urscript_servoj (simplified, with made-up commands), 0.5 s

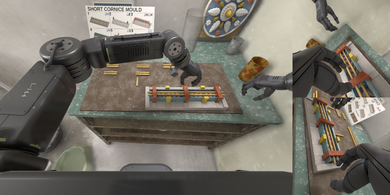R joints 112 99 -115 106 110 -59 -44, 409 -429 883, 0 0 -100, 71 70 0, 29, tips 12 18 105, 20 60 105, 5 60 105, -8 34 55, -18 34 49. L joints 88 4 -91 81 97 -50 -16, 461 -180 898, 1 -3 -100, 0 100 -3, 29, tips 13 -18 105, 20 -60 105, 6 -60 105, -8 -34 56, -18 -33 50. Torso joints 636. Base. Head 0 56. Camera 124 -3 1294, 56 0 -83, 0 -100 0
right: servoj([1.9481, 1.7245, -2.0087, 1.8562, 1.9273, -1.0230, -0.7662])
right: rq_move(163)
right: set_thumb([0.012, 0.018, 0.105])
right: set_index([0.020, 0.060, 0.105])
right: set_middle([0.005, 0.060, 0.105])
right: set_ring([-0.008, 0.034, 0.055])
right: set_little([-0.018, 0.034, 0.049])
left: servoj([1.5325, 0.0664, -1.5940, 1.4174, 1.6976, -0.8806, -0.2850])
left: rq_move(163)
left: set_thumb([0.013, -0.018, 0.105])
left: set_index([0.020, -0.060, 0.105])
left: set_middle([0.006, -0.060, 0.105])
left: set_ring([-0.008, -0.034, 0.056])
left: set_little([-0.018, -0.033, 0.050])
set_torso([0.636])
set_base([0.000, 0.000, 0.0000])
set_head([0.0002, 0.9783])

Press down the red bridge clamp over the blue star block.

right: servoj([1.9472, 1.7232, -2.0106, 1.8525, 1.9296, -1.0216, -0.7702])
right: rq_move(161)
right: set_index([0.020, 0.059, 0.105])
right: set_ring([-0.009, 0.034, 0.055])
left: servoj([1.5927, 0.2411, -1.5447, 1.6371, 1.7207, -0.9395, -0.2188])
left: rq_move(164)
left: set_thumb([0.012, -0.018, 0.104])
